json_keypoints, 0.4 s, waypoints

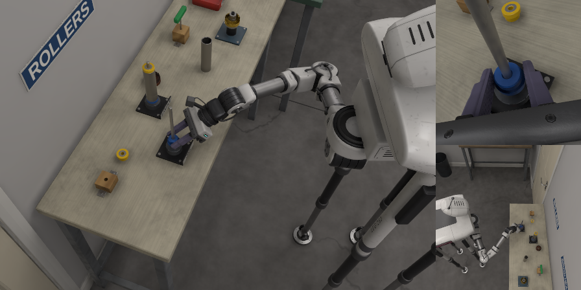R 722 -134 61, 78 24 -57, 28 -96 -2, 37. Base. Camera 653 649 1224, -5 -55 -84, -100 3 4
{"arm": {"points": [627.9, -162.6, 129.8, 713.8, -106.5, 61.4, 729.8, -160.7, 60.5]}, "base": [0.0, 0.0, 0.000]}

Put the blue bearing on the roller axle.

{"arm": {"points": [627.8, -163.3, 118.9, 718.8, -124.7, 50.0, 724.6, -144.3, 49.7]}, "base": [-0.1, -0.3, 0.000]}
